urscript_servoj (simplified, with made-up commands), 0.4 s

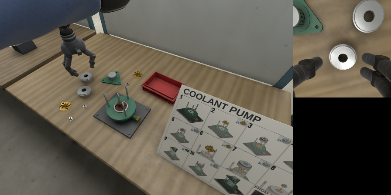R joints 14 93 -26 99 -77 0 12, 522 -784 87, 1 0 -100, 7 100 0, 74, tips 0 -49 175, 15 47 176, -15 47 176. Torso joints 744. Base. Camera -193 -654 590, 49 -40 -77, -65 -76 -2
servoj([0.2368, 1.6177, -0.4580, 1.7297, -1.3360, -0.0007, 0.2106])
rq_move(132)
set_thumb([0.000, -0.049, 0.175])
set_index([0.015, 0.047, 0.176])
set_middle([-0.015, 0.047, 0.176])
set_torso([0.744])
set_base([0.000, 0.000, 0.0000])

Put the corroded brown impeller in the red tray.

servoj([0.3032, 1.8523, -0.6812, 1.8696, -1.1362, 0.1441, 0.2640])
rq_move(192)
set_thumb([0.000, -0.032, 0.159])
set_index([0.015, 0.028, 0.160])
set_middle([-0.015, 0.027, 0.160])
set_torso([0.743])
set_base([0.000, 0.000, 0.0003])
